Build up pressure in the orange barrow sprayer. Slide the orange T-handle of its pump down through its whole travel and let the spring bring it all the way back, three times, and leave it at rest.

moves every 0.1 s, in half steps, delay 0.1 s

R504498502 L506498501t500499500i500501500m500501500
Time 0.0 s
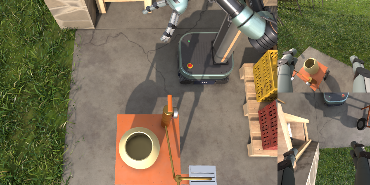C571 R462814578500600500499500400126t500425646i512574647m488574647e537782577 L508728394430555455452509587126t500575645i512426647m488426647e610726379

L504512495502496496500t500491500i500509500m500509500
L503532486508490490500t500488500i500512500m500512500
L503548479511484484500t500489500i500511500m500511500
L506560472513480480500t500492500i500511500m500511500
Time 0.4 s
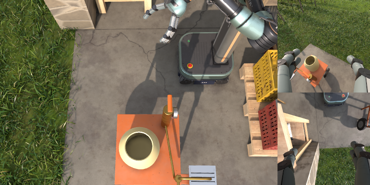C571 R462813578500600500499500400126t500425646i512574647m488574647e537782577 L508733392435560454448508585112t500565646i512436647m488436647e609726379

L510564470513476480500t500493500i500511500m500511500
L513566471513474480500t500494500i500511500m500511500
L515564472512474478500t500494500i500511500m500511500
L519560474511474479500t500494500i500511500m500511500
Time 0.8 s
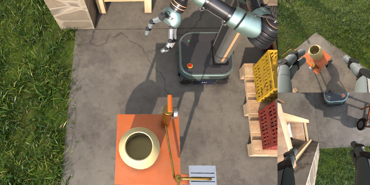C571 R462814578500600500499500400126t500425646i512574647m488574647e537782577 L509745386451572451437509577093t500557646i512447647m488447647e608721380

L522558475509472480500t500493500i500511500m500511500
L524558474507472481500t500492500i500511500m500511500
L525556475505470481500t500491500i500512500m500512500
L526554477505470481500t500491500i500512500m500512500
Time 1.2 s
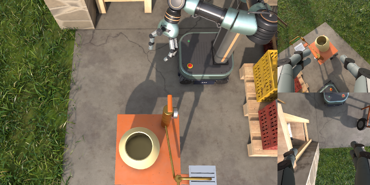C571 R462814578500600500499500400126t500425646i512574647m488574647e537782577 L514761380475582449423515562069t500548646i512462647m488462647e604716382

L527550479503470482500t500491500i500512500m500512500
L530548479501470483500t500490500i500513500m500513500
L531546478498470482500t500489500i500513500m500513500
L531544481498470482500t500488500i500513500m500513500
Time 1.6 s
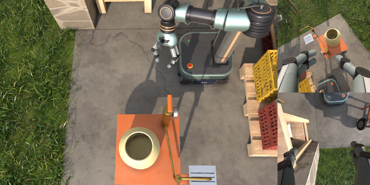C571 R462814578500600500499500400126t500425646i512574647m488574647e537782577 L520772374499585447414526543043t500537646i512477647m488477647e598710385

L527538483496472486500t500487499i500508499m500508499
L523530488495478489500t500487499i500506499m500506499
L516518495497486492500t500487500i500504500m500504500
Li500501500m500501500
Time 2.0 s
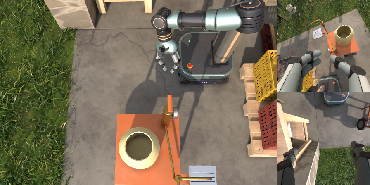C571 R462814578500600500499500400126t500425646i512574647m488574647e537782577 L525780371518583447410536526018t500521645i512487646m488487646e590707388

Lt500495498i500506498m500506498
R504498502 Lt500496500i500501500m500501500
L506496501t500494498i500504499m500504499
Lt500488495i500508497m500508497
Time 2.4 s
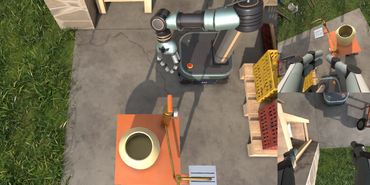C571 R462814578500600500499500400126t500425646i512574647m488574647e537782577 L525781371519583447410536525007t500514645i512490646m488490646e589706389

L504498502t500499500i500501500m500501500
R502506503e498504501 L504506502t500503502i500497501m500497501e493504504
R502520503e498518501 L504520502i500495502m500495502e493516504
R504536502e498532501 L504534502e493530504
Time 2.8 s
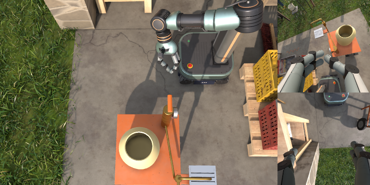C571 R462815578500600500499500400126t500425646i512574647m488574647e537783577 L525782370519583447410536525002t500510645i512492646m488492646e589707388

R503544501e500540500 L504542502e493536504
R503552501e500544500 L504550502e492542503
R503544501e500540500 L503544501e493540504
R504542502e498538501 L504540502e493538504
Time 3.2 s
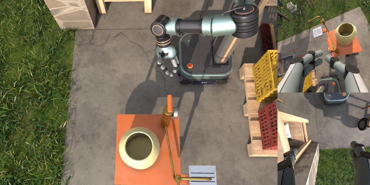C571 R462825578500600500499500400126t500425646i512574647m488574647e537791577 L525793370519583447410536525005t500512645i512490646m488490646e588716388

R504540502e498538501 L504538502e493536504
R504538502e498536501 L504538502e493536504
R502536503e497536499 L504536502e496536505
R502538503e497538499 L504536502e496536505
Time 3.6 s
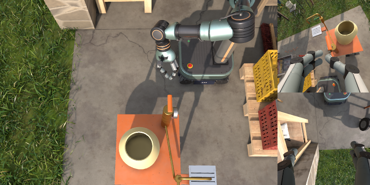C571 R462834578500600500499500400126t500425646i512574647m488574647e538801577 L525802370519583447410536525005t500512645i512490646m488490646e588725388

R504540502e498538501 L504538502e496538505
R504540502e498540501 L504540502e495538503
R503534501e497536499 L504536502e496536505
R501526502e496532500 L504526502e497532507
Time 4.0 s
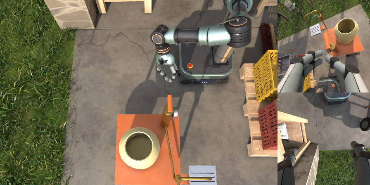C571 R462843578500600500499500400126t500425646i512574647m488574647e537810577 L525811371519583447410536525005t500512645i512490646m488490646e588734388

R501512502 L504510502
hold
hold
hold
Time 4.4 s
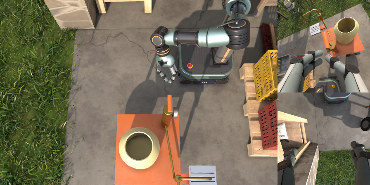C571 R462846578500600500499500400126t500425646i512574647m488574647e537814577 L525813371519583447410536525005t500512645i512490646m488490646e589739389

hold
L505518462
R504500502 L506538423
L508552410
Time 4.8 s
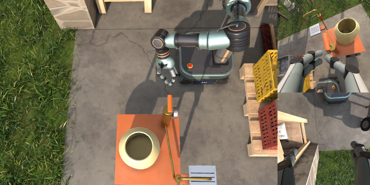C571 R462846578500600500499500400126t500425646i512574647m488574647e537814577 L525816365519583447410536525005t500512645i512490646m488490646e589742387

L508550422
L507554439
L505556459
L505548481
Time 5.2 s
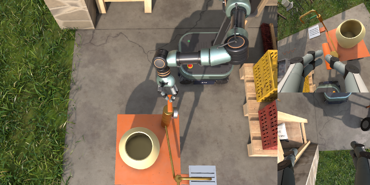C571 R462846577500600500499500400126t500425646i512574647m488574647e537814577 L526828349519583447410536525005t500512645i512490646m488490646e592756381

L504540495
L503550501
L504568502
L504584502
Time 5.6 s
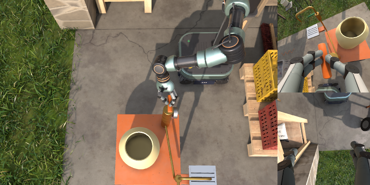C571 R462846578500600500499500400126t500425646i512574647m488574647e537814577 L526839348519582447410537525005t500512645i512490646m488489646e588757381

L504596502
L503598501
L503588501
L504570502m500504500
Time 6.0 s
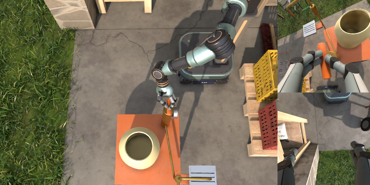C571 R462846578500600500499500400126t500425646i512574647m488574647e537814577 L526857348519582446410537524005t500510645i512490646m488486647e576756386

L506546501
L506508501t500503502m500506500
L507474500t500502501m500504499
L506438499t500498499i500503499m500506498
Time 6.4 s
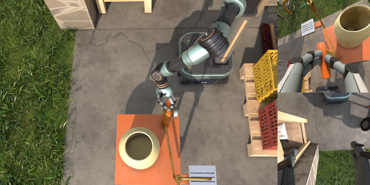C571 R462846578500600500499500400126t500425646i512574647m488574647e537814577 L526862348519582446410537524007t500510645i512489647m488485648e570757388

L506416499t500496498i500504498
L504404500m500506498
L506404501i500503499
L506416501
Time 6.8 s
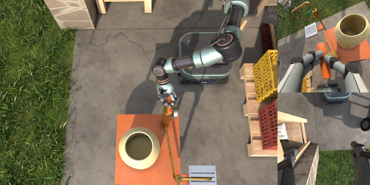C571 R462846578500600500499500400126t500425646i512574647m488574647e537814577 L526842348519583447410536525004t500510644i512492645m488485647e584756383

L506438501
L506474501
L504510502t500504502i500497501m500500501
L504544502
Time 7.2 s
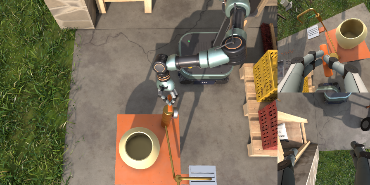C571 R462846578500600500499500400126t500425646i512574647m488574647e537814577 L526834348519583447410536525000t500507643i512493645m488490646e591758380

L504568502i500497501
L504586502
L504596502
L504594502
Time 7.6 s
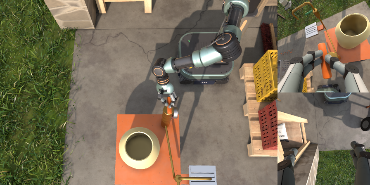C571 R462846578500600500499500400126t500425646i512574647m488574647e537814577 L526848348519582446410537524005t500511645i512490646m488488647e583756383

L504588502t500502501
L506570501m500504499
L506546501m500505499
L506506501t500503502m500506499
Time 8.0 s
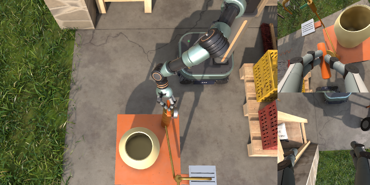C571 R462846578500600500499500400126t500425646i512574647m488574647e537814577 L526862348519582446410537524006t500510644i512489646m488485647e570757388

L507474500t500504502m500508499
L506440499t500504502m500509498
L506414499m500509498
L504404500m500509498
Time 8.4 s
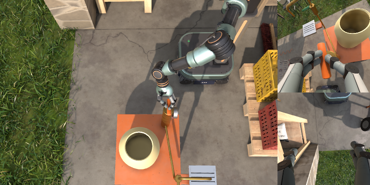C571 R462846578500600500499500400126t500425646i512574647m488574647e537814577 L526853348519582447410537525007t500511645i512489646m488486648e576756385

L504402500t500503501m500509497
L503418501t500502501m500509497
L503440501
L503474501
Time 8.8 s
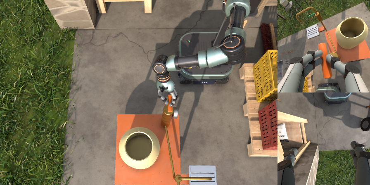C571 R462846578500600500499500400126t500425646i512574647m488574647e537814577 L526836348519583447410536525008t500514646i512489646m488489647e589757381

L504510502t500498499m500498500
L505544504m500495501
L505568504t500498499
L504586502m500497501
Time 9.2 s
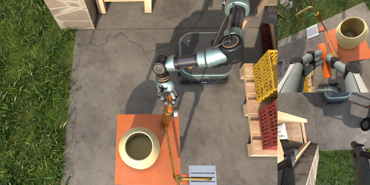C571 R462846578500600500499500400126t500425646i512574647m488574647e537814577 L526839348519582447410537525006t500513646i512489646m488490646e588757381

L503596501m500499501
L503598501t500499500
L503588501
L506570501m500504500
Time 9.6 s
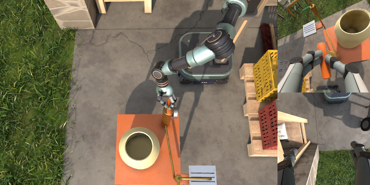C571 R462846578500600500499500400126t500425646i512574647m488574647e537814577 L526857348519582446410537524006t500511645i512489646m488486647e576756386

L507546500t500502501
L507508500m500506500
L507474500m500508499
L506440499t500502501
